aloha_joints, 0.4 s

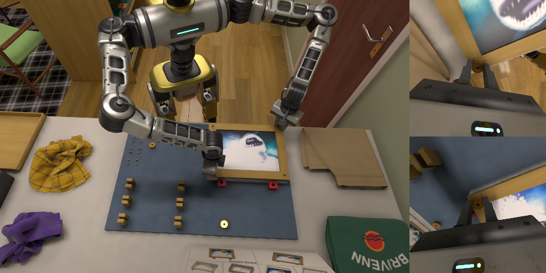R joints 87 16 -115 83 -90 64 -168, 455 -51 878, 0 0 -100, -83 56 0, 25. L joints 81 64 -108 110 -103 66 167, 381 295 877, 0 -1 -100, -88 -48 0, 25. Torso joints 480. Base. Camera 786 -208 1726, -48 19 -86, 37 93 0
[1.410, 1.120, -1.889, 1.915, -1.805, 1.157, 2.921, 0.23, 1.520, 0.272, -2.003, 1.452, -1.567, 1.124, -2.927, 0.23, 0.480, 0.000, 0.000, 0.000]

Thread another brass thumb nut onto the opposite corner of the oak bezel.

[1.409, 1.116, -1.894, 1.908, -1.802, 1.153, 2.444, 0.18, 1.513, 0.275, -1.999, 1.453, -1.576, 1.125, -2.444, 0.17, 0.480, 0.000, 0.000, 0.000]
